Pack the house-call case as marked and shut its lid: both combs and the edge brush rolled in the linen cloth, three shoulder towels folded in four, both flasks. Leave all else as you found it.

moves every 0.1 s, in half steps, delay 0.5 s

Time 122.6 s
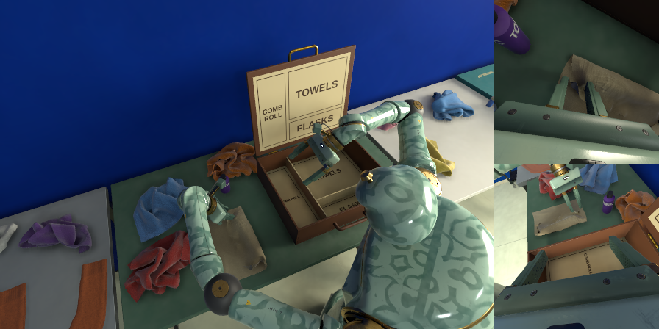C549 R534682400427564478471500596110e636662447 L474720384541587529557500418031e477674300

L525482472482476513504
L527484472482476513500
L524488474479474515503
L524490477479474515500
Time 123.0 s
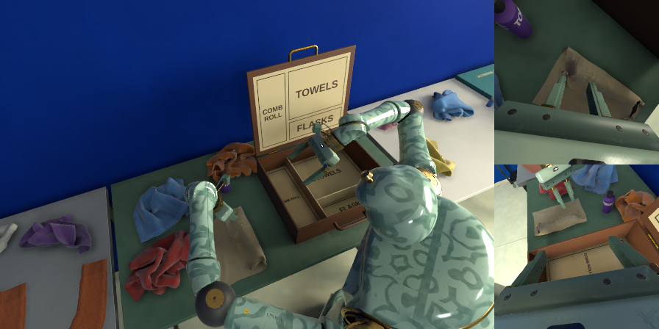C549 R534682400427564478471500596110e636662447 L476712377527593524571498429038e475664293

L521492481482476513500
L518496487486474512500
L516498490492470511504
L513500492496468510500
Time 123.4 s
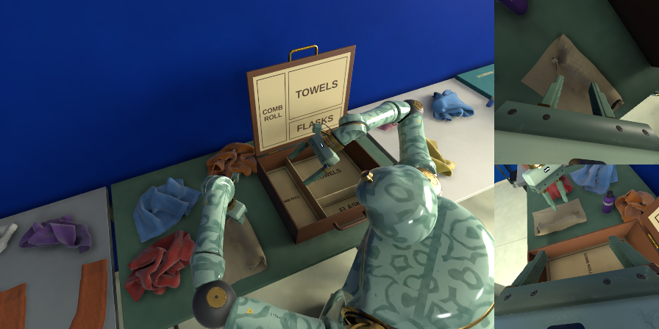C549 R534682400427564478471500596110e636662447 L481709371513598514583497444046e476655291

L513500492499468508500
L513500494499468508500
L515502494500468510503
L513504496500468510500
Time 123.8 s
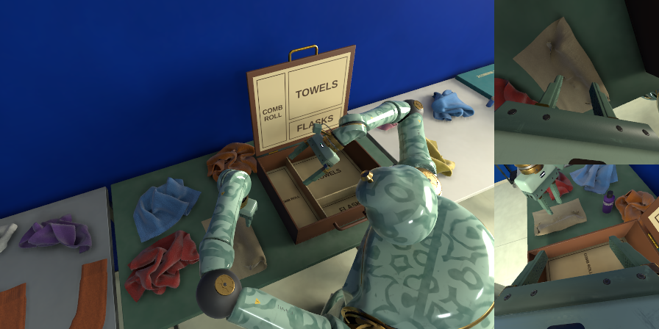C549 R534682400427564478472500596110e635662447 L486707367501600502592500462049e480646294

L511504496501466508500
L513506496501466508500
L513508496501466508503
L511510498501468508500
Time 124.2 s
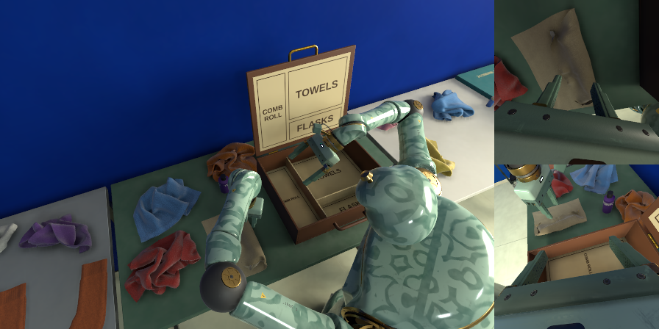C549 R534682400427564478472500596110e635662447 L488708366493600500599507485053e482641295

L508512499501470508500
L506512499499474508500
L506508499499482506500
L504502501500490502500
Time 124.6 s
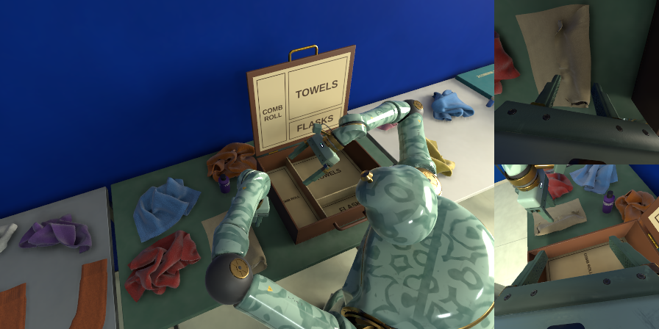C549 R534682400427564478472500596110e635662447 L491709365487599497598514511056e485636298

hold
hold
L500500498
hold
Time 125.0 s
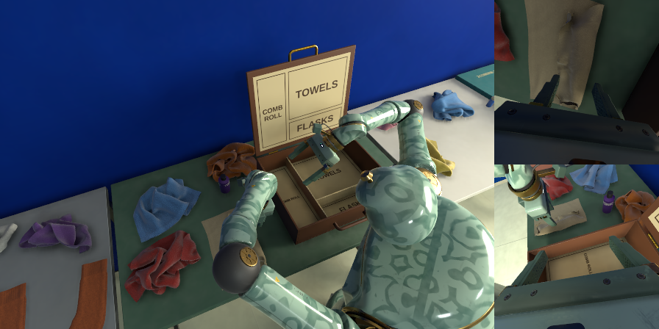C549 R534682400427564478472500596110e635662447 L492712364481598493593520532059e489633302

hold
L497510504503500496503
L491522507503500492505
L485534508506500487500
L482540509507500483500
L489538508506500485500
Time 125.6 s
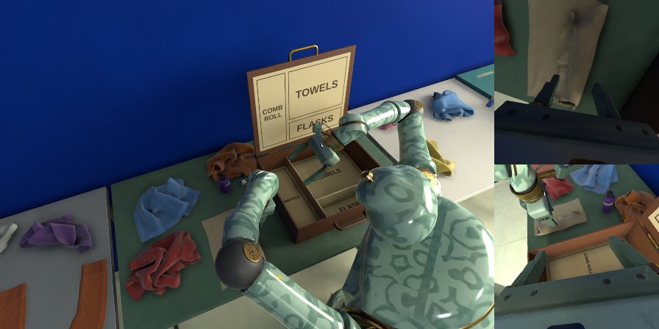C549 R534682400427564478472500596110e636662447 L493712365481598492591521536059e490633303

L497534506506500487500
L502530502506500491500
L500528500503500494503
L502524500503500496500
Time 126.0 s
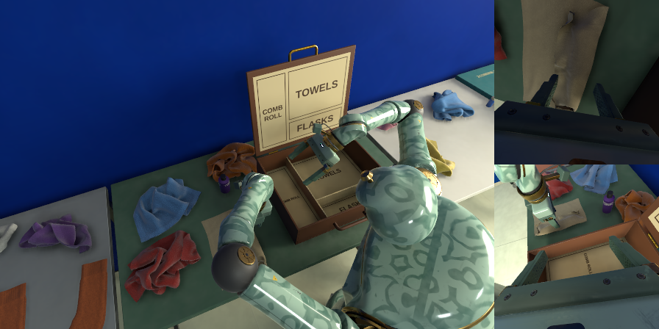C549 R534682400427564478472500596110e636662447 L491717366486599495592515537064e487637302

L502520500503500496500
L502512498
L500508498500500498500
hold
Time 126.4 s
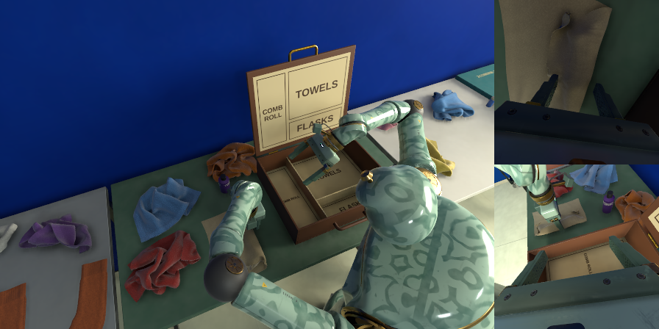C549 R534682400427564478472500596110e636662447 L490725367496600499593504537064e482645300

hold
hold
L498500498500500500496
L496500497
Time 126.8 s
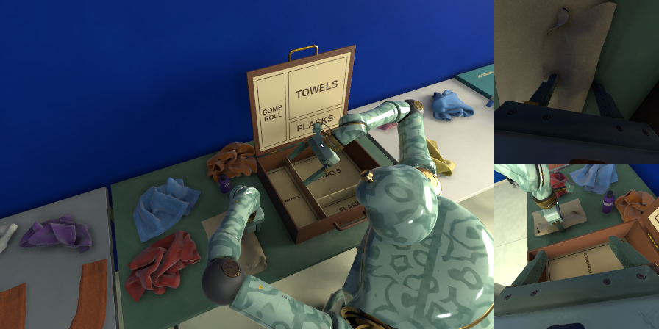C549 R534682400427564478472500596110e636662447 L490729367499600500593501537067e481649300

L496500497500500500496
L496500497
L496500497500500500496
L494500497
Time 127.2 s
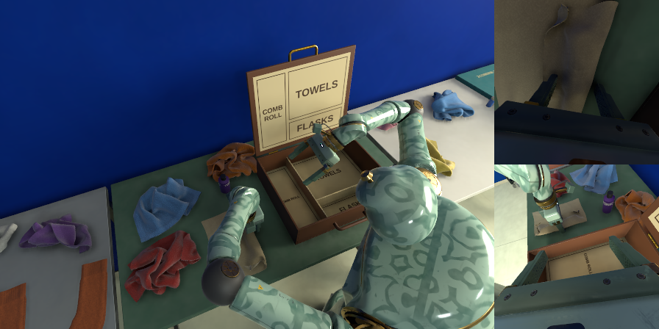C549 R534682400427564478472500596110e636662447 L490730367500600500593500537067e481649300

L494500497500500500496
L494500497
L496500497500500500496
L496500497
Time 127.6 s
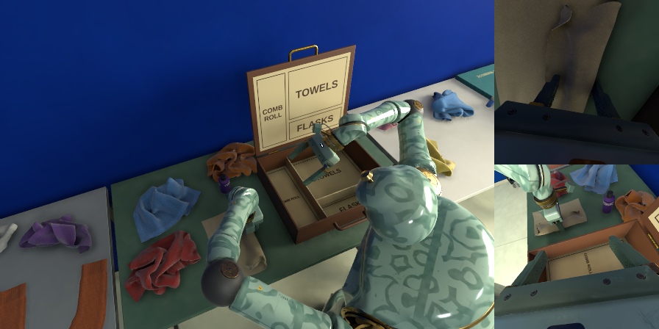C549 R534682400427564478472500596110e636662447 L489730367500600500593500537058e480649300

L498500498502500500496
hold
L500500500500500498496
hold
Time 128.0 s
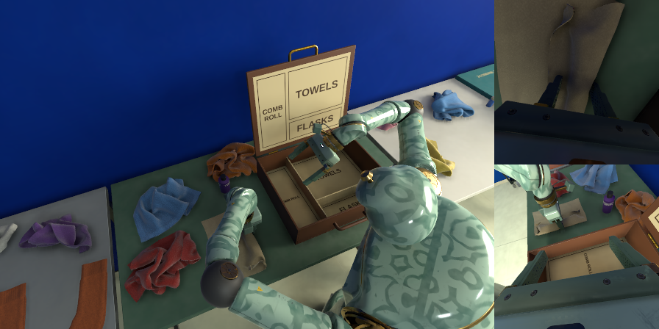C549 R534682400427564478472500596110e636662447 L488730366500600500593500537050e480650299

L500500500500500500496
hold
L502500498500500500497
hold
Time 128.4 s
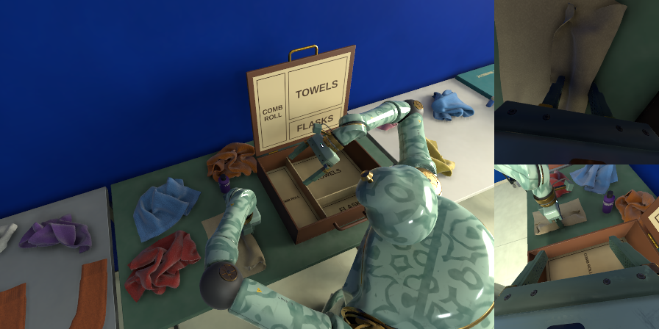C549 R534682400427564478472500596110e636662447 L487730366499600501593500537042e480650298

L500500498500500500496
L500500500
L500500500500500500496
hold
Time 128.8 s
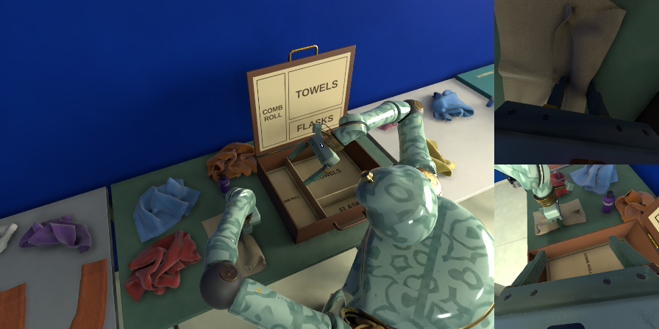C549 R534682400427564478472500596110e636662447 L487730366500600501593500537035e480650298

L502500500500500500496
hold
L500500498500500500496
L500500498
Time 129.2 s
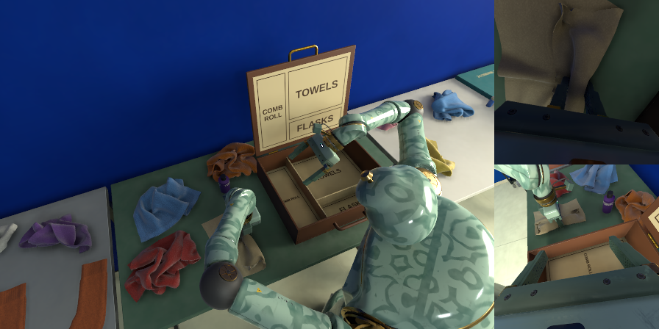C549 R534682400427564478472500596110e636662447 L487730366500600500593500537028e480650298

hold
hold
L502496500503500494500
L502494500506500489500
L504492501507500481500
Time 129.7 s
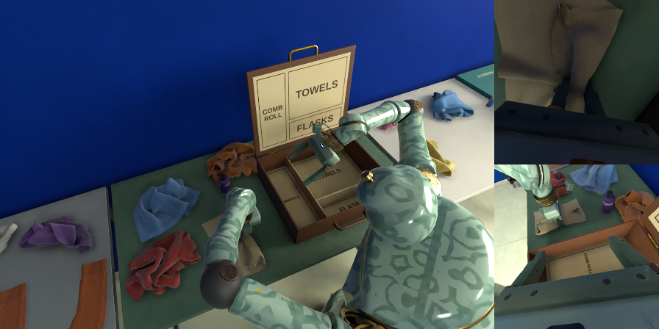C549 R534682400427564478472500596110e636662447 L487730366500600500593500537026e480650299

L504488501510500477500e488514476
L504488501510500475500
L504490501510500475500
L504492501510500473500
L504492501510500475500
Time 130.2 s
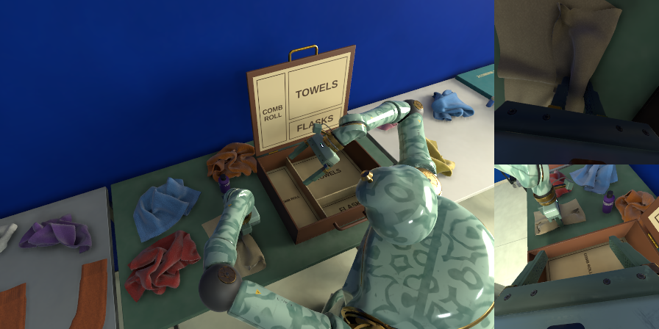C549 R534682400427564478472500596110e636662447 L487729366504600502593496537026e479651297

L504492501510500475500
L504492501510500475500
L504492501510500473500
L504492499510500473500
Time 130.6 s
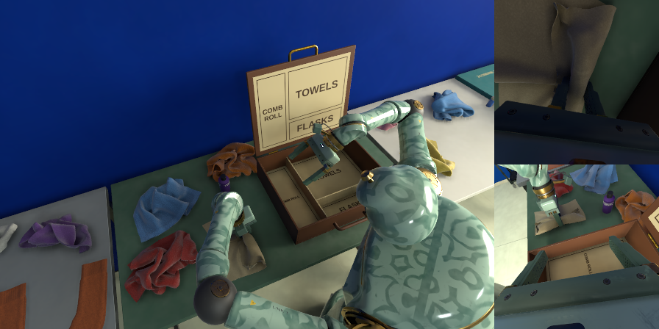C549 R534682400427564478472500596110e636662447 L488727367521597509590477536026e476655292

L502492500510500475500e494542485
L502492500510500475500e494554485
L504494501510500475500e498554488
L502494498510500475500e500552490
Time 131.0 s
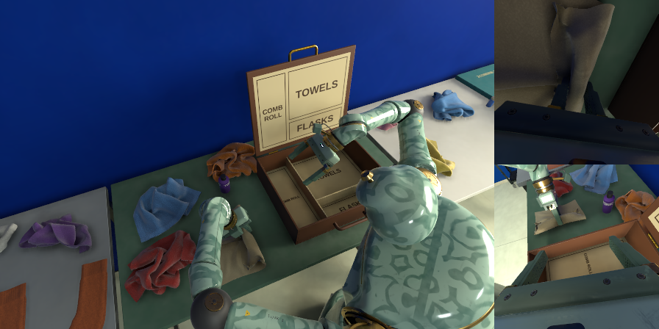C549 R534682400427564478472500596110e636662447 L489726367539591516584458534026e474661288

L502494498510500475500
L502496500510500475500e505552497
L502496500510500475500
L504498499510500473500e510558502
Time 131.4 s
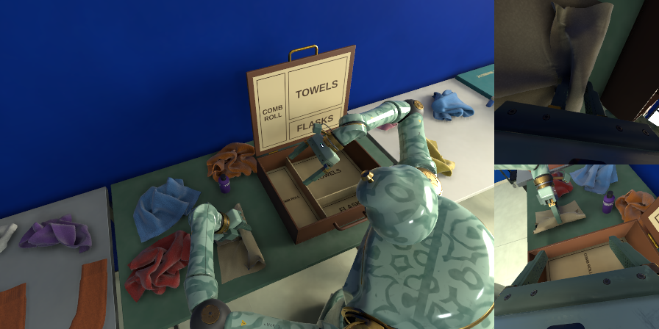C549 R534682400427564478472500596110e636662447 L489724367555580523574440530026e473670285

L504496501510500473500e515568504
L502498500510500475500e521572509
L502498500507500481500e518558511
L502498498504500486500e517542509
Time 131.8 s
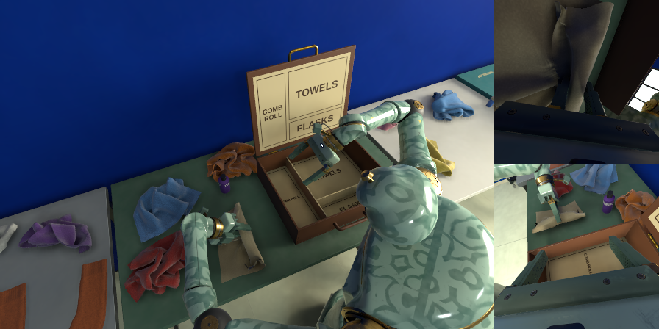C549 R534682400427564478472500596110e636662447 L489723367569567528562425525026e473681283

L502498498503500492500
hold
hold
hold
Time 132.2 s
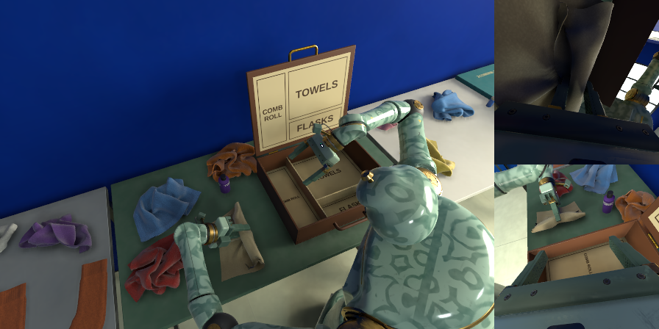C549 R534682400427564478472500596110e636662447 L490722367580550533547413518026e476694284

hold
L500498500500500500510
L500498500500500500508
hold
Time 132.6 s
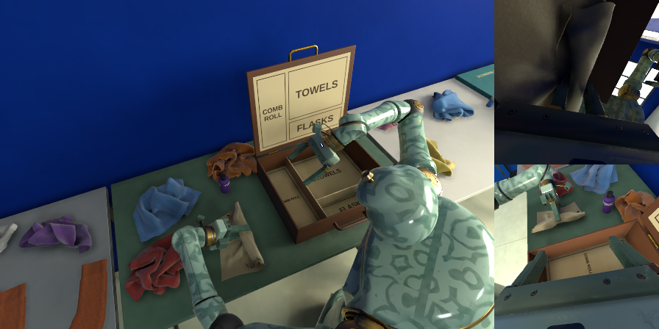C549 R534682400427564478472500596110e636662447 L490722367583544534541410516026e478700285

hold
hold
hold
L496500497
L489498494e504508503
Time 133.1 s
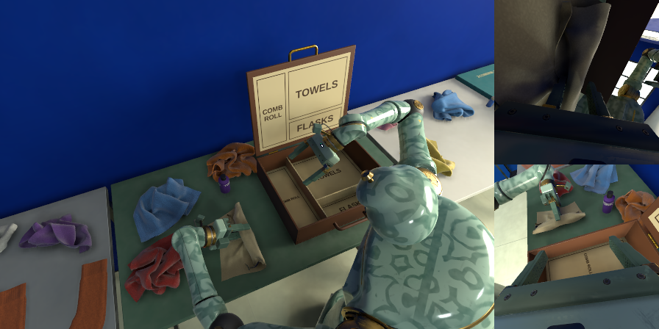C549 R534682400427564478472500596110e636662447 L490722367583544534541410516034e478700285

L481496491e505510507
L479496491e505510509
L479492491e506508511
L479490491500500502504e504506511
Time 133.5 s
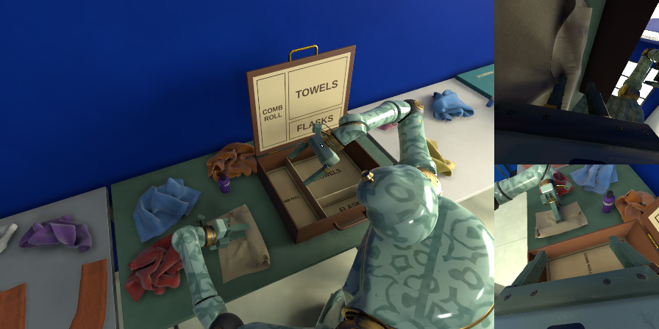C549 R534682400427564478472500596110e636662447 L490722367583544534541410516034e478700285

L479484491497500508500e497492506
L479480491494500513506
L479470491490500523500
L481464491489500529500
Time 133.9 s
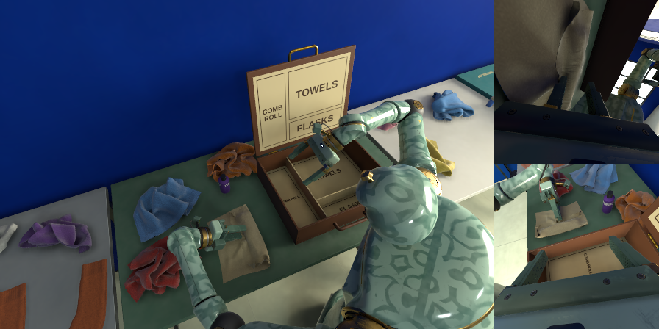C549 R534682400427564478472500596110e636662447 L486721366583544534541410516034e479701286

L487472494489500531500
L492486497487500530504
L496494497487500530500
L498494498487500530500
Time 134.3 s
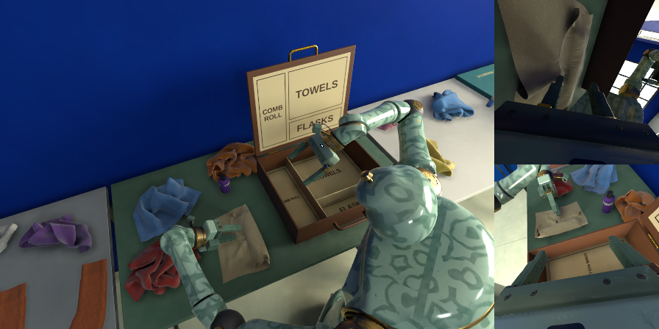C549 R534682400427564478472500596110e636662447 L481719364581548533545413518044e479700287

L498494498489500531500
L498496498489500531504
L500496500487500530500
L504498501487500530500
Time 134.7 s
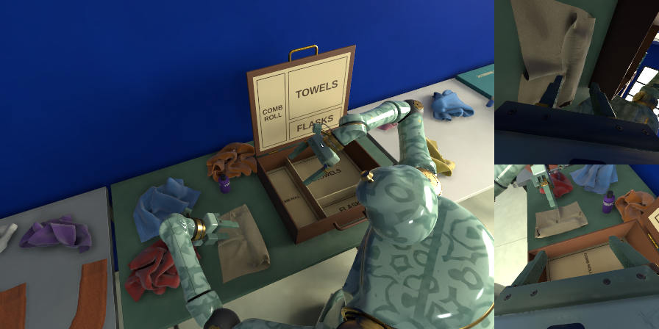C549 R534682400427564478472500596110e636662447 L478713363568568528563426525048e476692286

L506498501487500530500
L508496501489500531505
L512496504489500531500
L514498504487500530500
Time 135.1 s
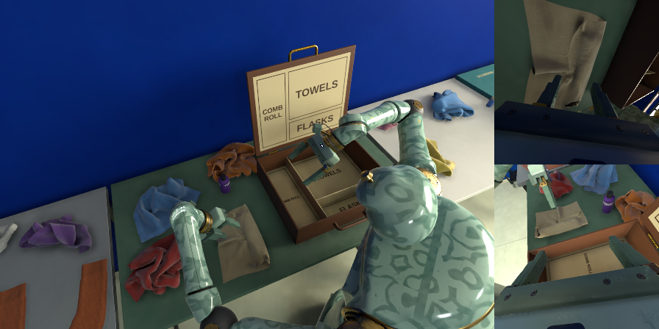C549 R534682400427564478472500596110e636662447 L478713362551584521577445531052e475687286

L517498505487500530500
L519498507489500529500
L517498507490500523500e506484525
L515498504493502517503
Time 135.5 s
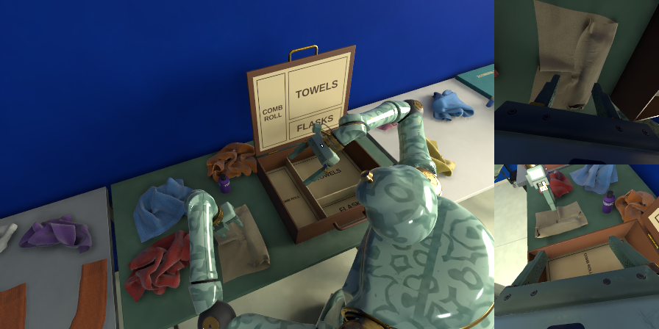C549 R534682400427564478472500596110e636662447 L478712363530595513588467535057e474682288

L510500502496500510500
hold
L500498500500500500500
hold
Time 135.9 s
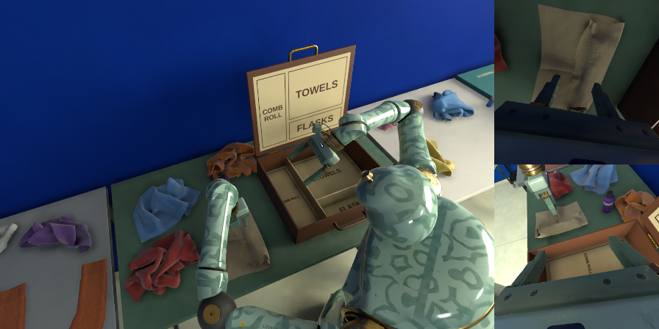C549 R534682400427564478472500596110e635662447 L482712364508600504592491537057e475677292

L502498500
hold
hold
hold
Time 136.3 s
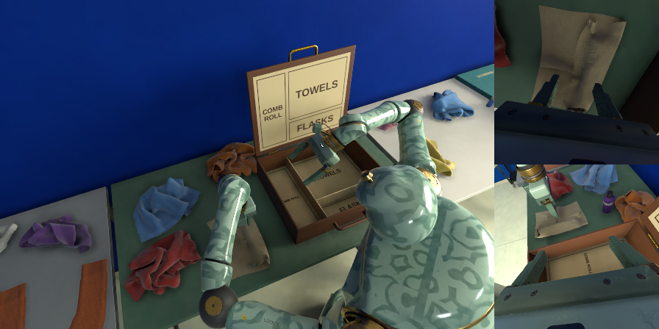C549 R534682400427564478472500596110e635662447 L484712365500600501593500538060e475675295

L513510508500500500503
L526524516500500500509
L535536524
L536544526500500500503
L527542519
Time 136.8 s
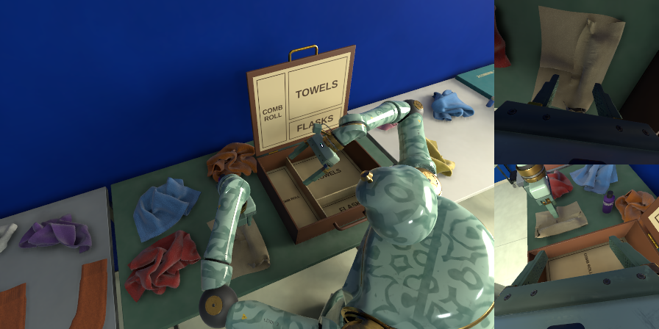C549 R534682400427564478472500596110e636662447 L484712365500600501593500537060e475675295

L513538508
L504532501
L500528498e506530499
L500520500
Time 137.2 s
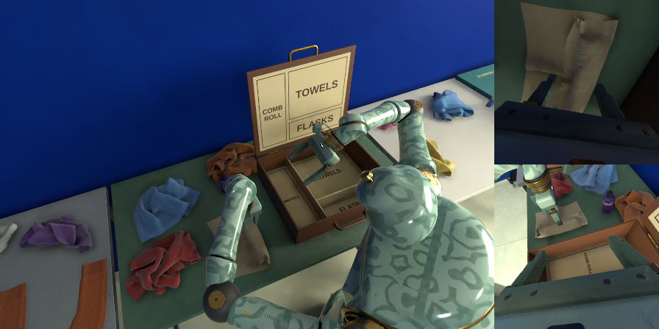C549 R534682400427564478472500596110e636662447 L489718369500600500593500537072e477678298

L500512500
hold
L500502498
hold
